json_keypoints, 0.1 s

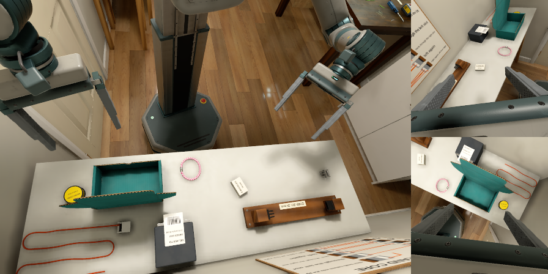R 373 -451 328, 26 2 -96, -1 -100 -3, 128. L 523 105 267, 30 -69 -66, -95 -30 -11, 128. Base. Camera 638 -352 782, -30 30 -90, 43 89 15
{"right": {"points": [341.6, -453.3, 444.1, 373.7, -376.5, 330.3, 372.3, -524.5, 326.4]}, "left": {"points": [486.8, 187.9, 345.6, 452.7, 82.4, 258.5, 592.8, 127.1, 275.3]}, "base": [0.0, 0.0, 0.000]}

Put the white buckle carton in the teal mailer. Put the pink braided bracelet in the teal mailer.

{"right": {"points": [340.9, -453.2, 444.4, 373.1, -376.6, 330.5, 371.8, -524.5, 326.8]}, "left": {"points": [486.2, 187.9, 345.9, 452.3, 82.3, 258.8, 592.3, 127.0, 275.8]}, "base": [-0.8, 13.6, -0.061]}
